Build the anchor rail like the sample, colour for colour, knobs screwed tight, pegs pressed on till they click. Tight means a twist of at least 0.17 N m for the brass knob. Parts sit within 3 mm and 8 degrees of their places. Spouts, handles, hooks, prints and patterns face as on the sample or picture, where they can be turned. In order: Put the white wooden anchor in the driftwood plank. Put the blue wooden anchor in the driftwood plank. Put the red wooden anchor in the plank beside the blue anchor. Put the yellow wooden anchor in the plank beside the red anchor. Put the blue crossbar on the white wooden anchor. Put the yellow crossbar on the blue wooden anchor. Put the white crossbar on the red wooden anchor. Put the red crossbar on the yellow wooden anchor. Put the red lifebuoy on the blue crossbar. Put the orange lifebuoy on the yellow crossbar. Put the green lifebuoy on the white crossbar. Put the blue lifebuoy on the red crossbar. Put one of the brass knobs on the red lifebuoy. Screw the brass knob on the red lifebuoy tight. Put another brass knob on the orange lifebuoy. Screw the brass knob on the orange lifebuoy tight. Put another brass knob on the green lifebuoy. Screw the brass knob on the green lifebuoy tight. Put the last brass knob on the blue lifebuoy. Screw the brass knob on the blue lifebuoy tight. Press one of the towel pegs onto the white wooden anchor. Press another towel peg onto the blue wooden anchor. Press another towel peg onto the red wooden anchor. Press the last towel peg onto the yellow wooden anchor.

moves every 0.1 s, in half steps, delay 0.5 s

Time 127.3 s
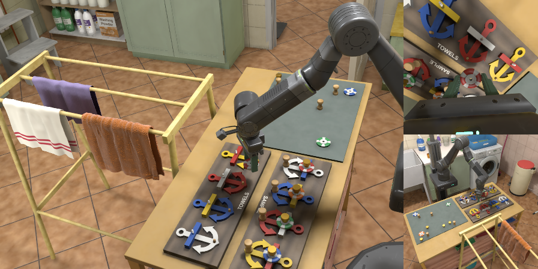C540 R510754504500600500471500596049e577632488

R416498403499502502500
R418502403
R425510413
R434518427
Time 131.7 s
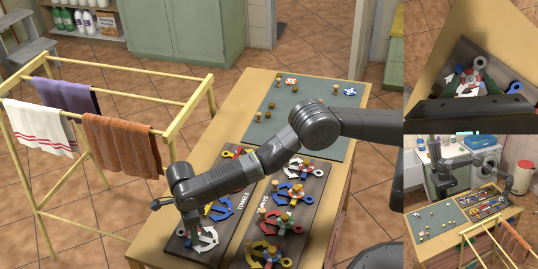C540 R463769454500600500475500597058e551678459

R548472596500508500500
R560486616500510500500
R564492622500512500500
R564496622500512500500
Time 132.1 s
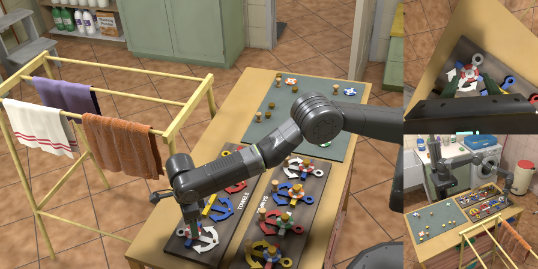C540 R464761455500600500475499597058e552674460

R564498622500510500500
R562498621500510500500
R562498621500510500500
R564498622501510498500
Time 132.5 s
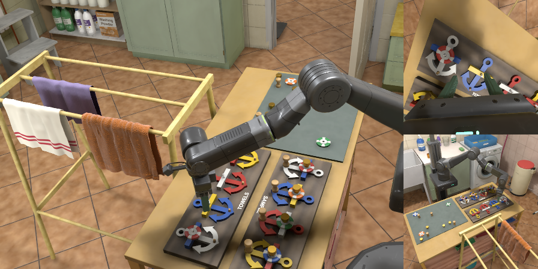C540 R475756476500600500481500598062e557658470

R563498624501512498500
R561498623500512500500
R564498622500510500500
R564498622502510501500
